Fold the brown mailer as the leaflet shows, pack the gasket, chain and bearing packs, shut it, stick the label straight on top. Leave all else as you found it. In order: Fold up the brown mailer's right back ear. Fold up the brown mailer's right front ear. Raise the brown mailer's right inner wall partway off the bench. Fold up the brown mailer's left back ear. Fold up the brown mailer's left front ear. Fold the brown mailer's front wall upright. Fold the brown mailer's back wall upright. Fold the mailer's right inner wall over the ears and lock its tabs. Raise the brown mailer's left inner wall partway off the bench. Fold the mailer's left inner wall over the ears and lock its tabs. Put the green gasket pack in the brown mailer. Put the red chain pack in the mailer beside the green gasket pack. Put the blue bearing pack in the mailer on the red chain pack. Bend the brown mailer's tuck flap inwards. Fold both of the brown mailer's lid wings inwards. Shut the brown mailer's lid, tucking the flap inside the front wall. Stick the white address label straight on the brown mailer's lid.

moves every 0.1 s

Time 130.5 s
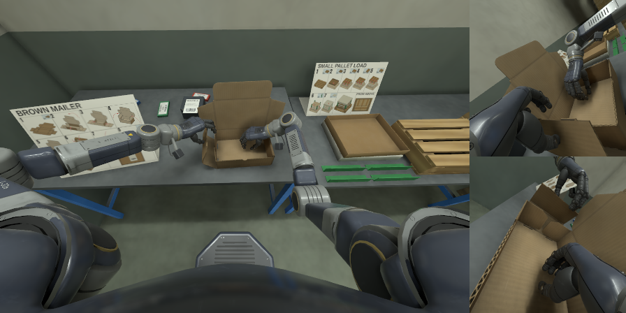C557 R518657363480598504404480518020t515530624i521564626m504565625r487566621l472568609e559620285 L475629359535589530431546443051t513488624i524422626m506421625r490460566l478461560e385565284 E500557

L540499506493500507500
L531502505494500506500
L503500502
L475499498501500499500t502499500i500501500m500501500
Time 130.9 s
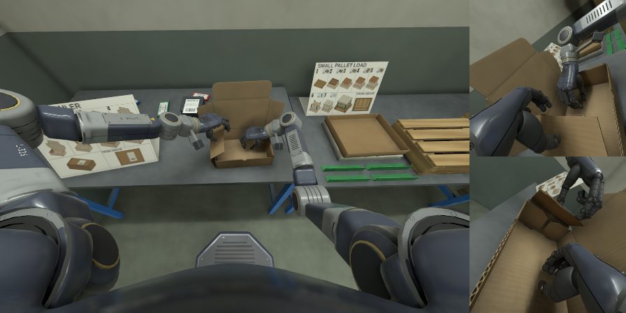C558 R518657363480598504404480518019t516531624i521564626m504565625r487566621l472568609e558620285 L484629360527594522428535440052t515487624i524420626m506420625r490460566l478461560e396550298 E500557

Rt493487502 L460501496503499496500
L457503496504500495500t500497500i500503500m500502500
Rt493487501 L457505496504500496500t500495500m500502500r500500499l500500499
Rt494487501 L458504496504500496500t500492499i500503499m500503499r500500497l501499498
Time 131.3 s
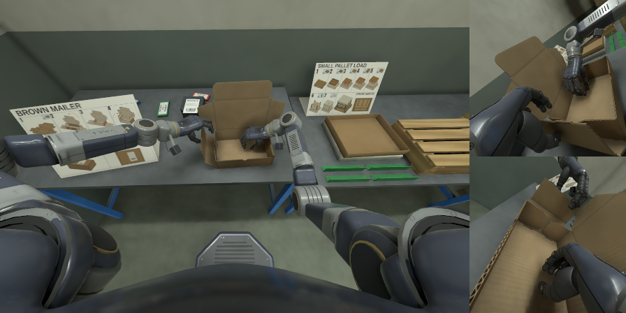C557 R518657363480598504404480518020t515529625i521564626m504565625r487566621l472568609e559620285 L470629359532591527430541442049t516485624i524422626m506422625r490460566l478461560e384560282 E500557

L460498495503500496500t500491499i500504499m500505499l501500497e483521461
L465494495502500497500t500491499i500505499m500506499r500500497l501500497
L480495498t500492499i500505500m500505499r500500497
L494498500t499505501i500499501m500498501r500500502l500500502
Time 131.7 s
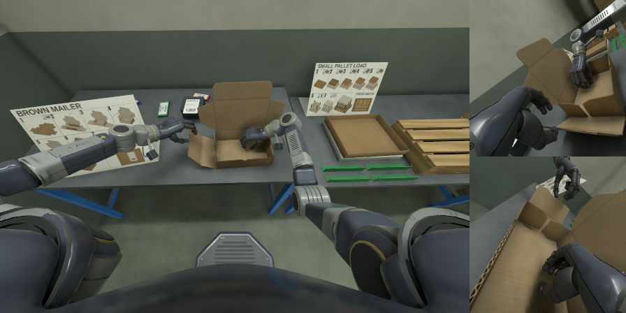C557 R518657364480598504404480518021t516529624i521564626m504565625r487566621l472568609e559620285 L453628357536588531432547443032t516475623i524427625m506428624r490460563l479461556e378566268 E500557

Lr500500502l500500502
Lr500500502
L500501500500501501500t500504500i500498500m500498500r500500502l500500502
L494501498499507503500
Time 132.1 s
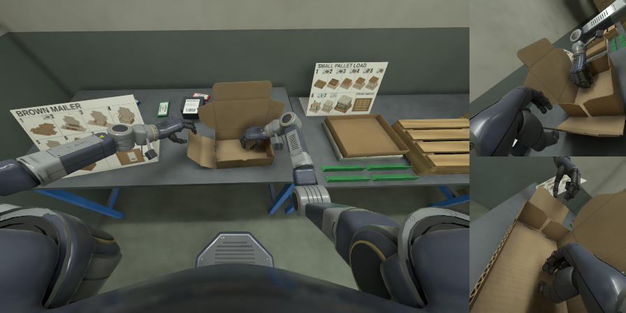C557 R518657363480598504404480518020t516529624i521564626m504565625r487566621l472568609e559620285 L452628356536588530432547444040t515481624i524425626m506425625r490460564l479461558e378565268 E500557

L487500497498514505500t500503500i500498500m500498500
L484500496497517505500
L483500496497517505500t500502500i500498500m500498500
Rt494488502 L484500497497517506500
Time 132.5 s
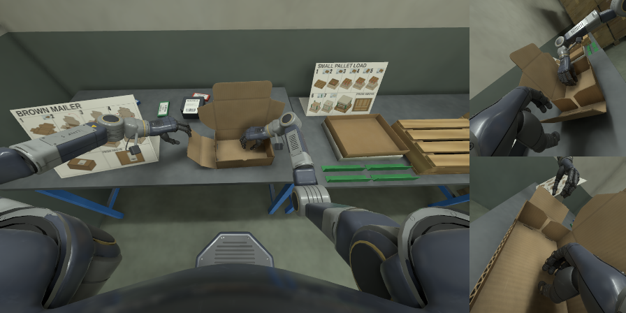C557 R518657363480598504404480518020t516529624i521564626m504565625r487566621l472568609e559620285 L445628354535592519417540460046t515484624i524423626m506422625r490460566l479461560e379560273 E500557

L485500497497517506500t500502500i500498500m500498500
L487501497497517506500
Rt495488501 L489503498498517506500t500502500i500498500m500498500
Rt495487501 L490511498498515504500
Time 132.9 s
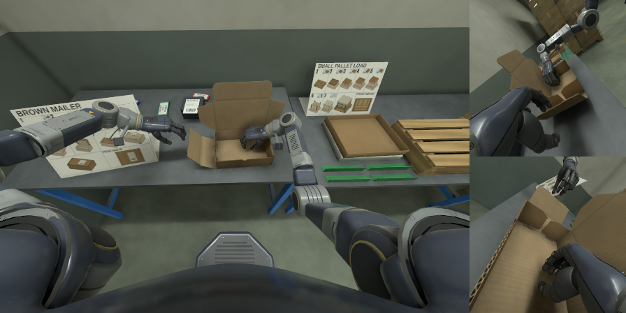C557 R518657363480598504404480518020t516530624i521564626m504565625r487566621l472568609e559620285 L439629352531595508408532479049t515485624i524421626m506421625r490460566l479461560e383557280 E500557

L490520497498511503500
L495534498499506501500
L501543500499502498500
L503530500
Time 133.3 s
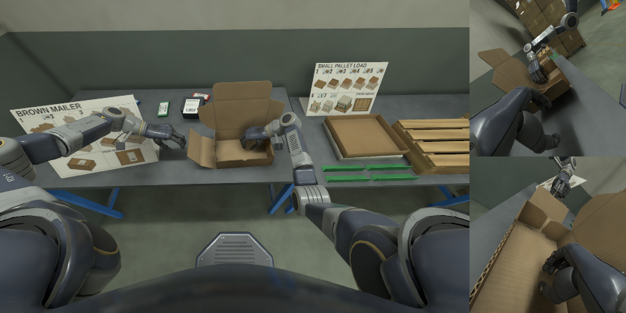C557 R518657363480598504404480518021t516529624i521564626m504565625r487566621l472568609e559620285 L436640351530596502405530492051t514486624i524420626m506420625r490460566l479461560e387567286 E500557

L501510500
Rt494488502
hold
L505499501
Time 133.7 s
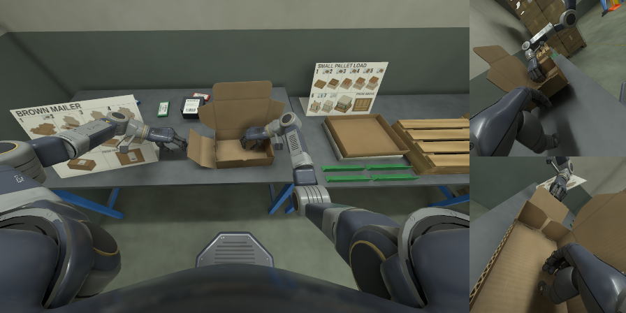C557 R518657363480598504404480518021t516529624i521564626m504565625r487566621l472568609e559620285 L436645351531595502405531492051t514486624i524420626m506420625r490460566l479461560e387569286 E500557

Rt494488502 L523498503
L543497504
L548493504
Rt495489502 L544490504
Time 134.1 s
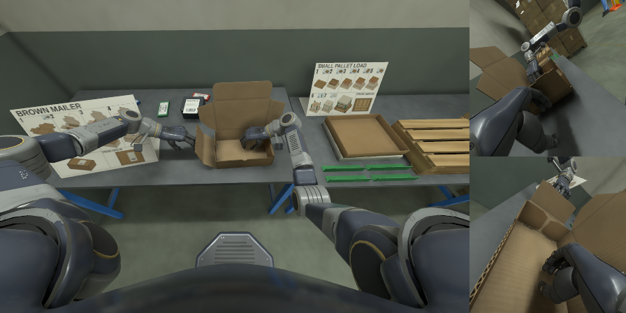C558 R518657363480598504404480518020t516529624i521564626m504565625r487566621l472568609e559620285 L451643352530595502405530492051t514486624i524420626m506420625r490460566l479461560e389567289 E500557

L540488504
L537487504501500499500
L530480504505500496500
L523476504509500493500
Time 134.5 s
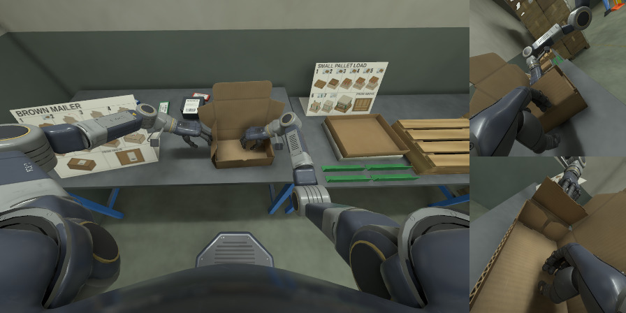C558 R518657363480598504404480518020t516530624i521564626m504565625r487566621l472568609e559620285 L465638354531595503405532492051t514486624i524420626m506421625r490460566l479461560e392565293 E500557

L524485504512501491500
L528498506514501490500
L528510508514501492500
L525516507513501494500
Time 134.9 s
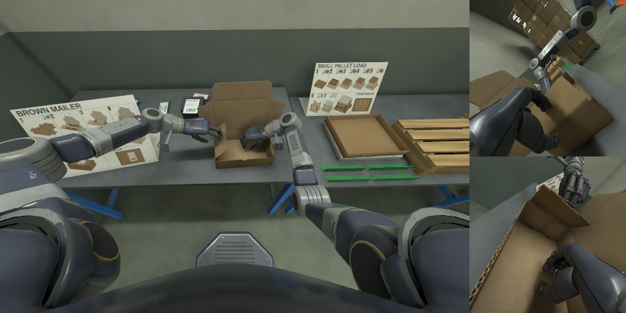C557 R518657363480598504404480518020t516530624i521564626m504565625r487566621l472568609e559620285 L478634357545587522411545502051t514486624i524421625m506420625r490460566l479461560e392574291 E500557

L516512504508501497500i500498500
Li500497500
hold
hold
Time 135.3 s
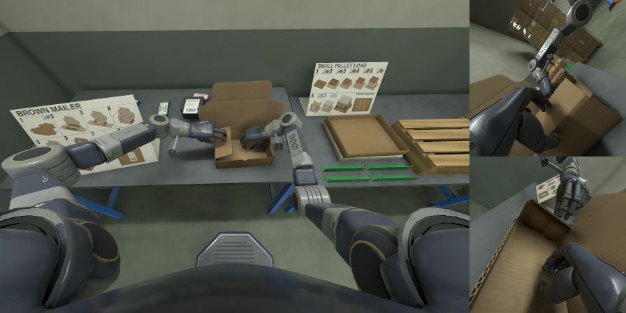C557 R518657363480598504404480518020t516530624i521564626m504565625r487566621l472568609e559620285 L482637358548584528412548506052t514486624i523420625m506420625r490460566l479461560e394579291 E500557

L505510500503499502500t501499500i501500500m500501500
L509517500505499504500t501497500i500503500m500503500
L508518499505499506500t501493500r500500499l500500499
Rt494488503 L505516499505498508500t501492500i500503500r500499498l500499498
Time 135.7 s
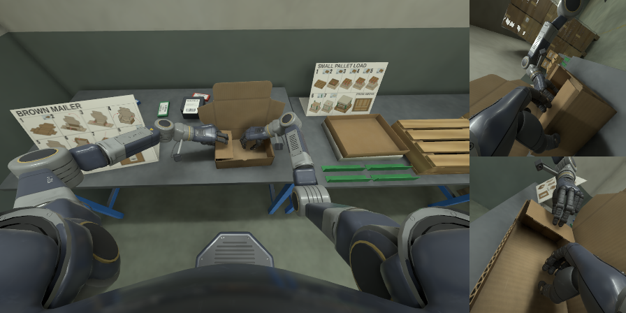C557 R518657364480598504404480518020t516529624i521564626m504565625r487566621l472568609e559620285 L483642359543584533410543508050t514487624i523421625m506422625r490460566l479461560e395581291 E500557

L504515498504497509500
L503514498503496510500r500499498l501500498
Rt495488501 L502512497502496510500i500502500m500501499
L501510497501496510500
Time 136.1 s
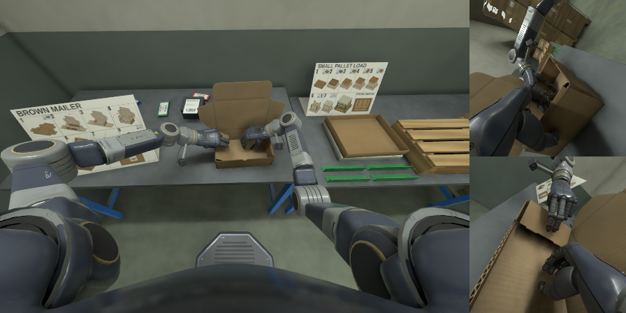C557 R518657364480598504404480518020t516530625i521564626m504565625r487566621l472568609e559620285 L483647358527588540404528503044t514482624i523423625m506423625r490459563l479461557e395576293 E500557

L501509497500496510500t502493500i500504500m500503500r500500499
L500508497499496510500t501494499i500505500m500503500
L499507498499496509500t501494499i500505500m500503500
Rt494487501 L499507498499496509500t501493499i500505500m500504500
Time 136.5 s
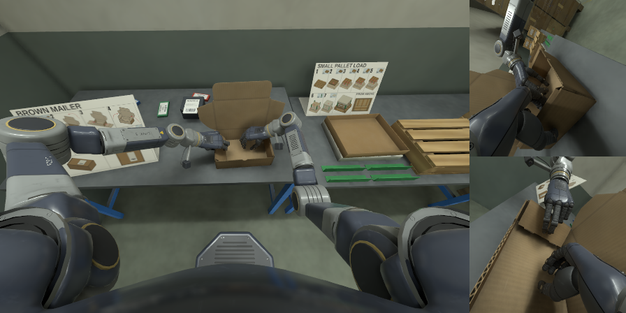C557 R518657364480598504404480518020t516530625i521564626m504565625r487566621l472568609e558620285 L482650357511590541401514497035t515477624i523427625m506427625r490459562l479461557e398565299 E500557

L499507497499497509500t501493499i500505499m500504499r500500499l500499499
Rt494486501 L498507497499497508500t501493499i500505499m500504499
L499506498499498505500t501492499i500506499m500504499
Lt501492499m500504500
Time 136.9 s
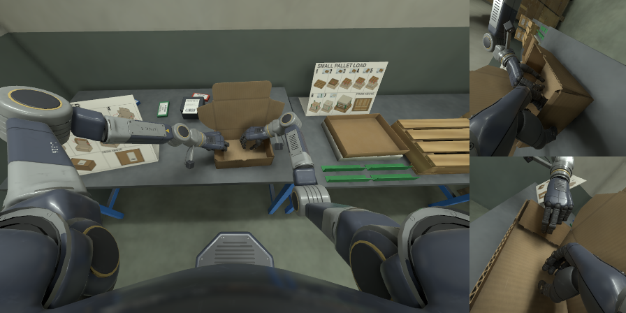C557 R518657363480598504404480518019t516530624i521564626m504565625r487566621l472568609e558620285 L481651357501591541400504494027t514473624i523431625m506432624r490458560l479460556e405554305 E500557

L499505498500499501500t502490498i500506499m500504500l500500499
Lt502488497i499507499m500504499r500500499
L499505498499500501500t502487497i499508499m500505499
Rt494485502 L499504498499500501500t502486497i499508499
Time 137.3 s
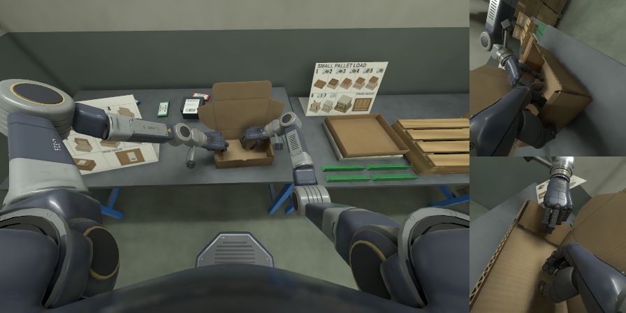C557 R518657363480598504404480518020t516530624i521564626m504565625r487566621l472568609e558620285 L481651357499591541400502493022t514472623i523433625m506436623r490458559l478460555e407552307 E500557

Lt503484496i499508498m500504499l501500499
L500503498t503483495i499509497m500505498
L499501497500502493500t503482495i499510497m500506498
Rt494485501 L497498498500505487500t504481494i499510497m500507498r500500499l500499499
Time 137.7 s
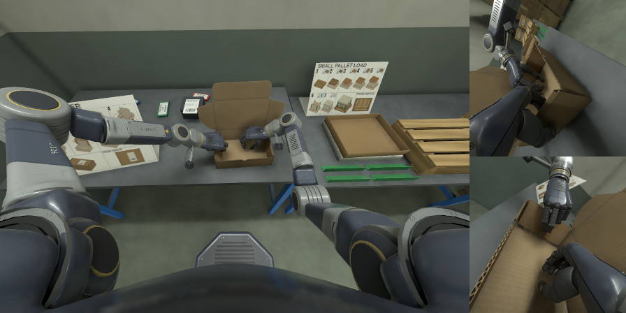C558 R518657363480598504404480518020t516530624i521564626m504565625r487566621l472568609e558620285 L480651356504591541400507495019t513470624i523435624m506437623r490458559l479460554e404554305 E500557

L495496499501507486500t504479493
L496495499501505488500t504478493i499511497m499507497
L500494499502500498500t504479493i499512497m499509496l500500499
Rt494487502 L503493500503496508500t503478492i498514496m499511495r500500499
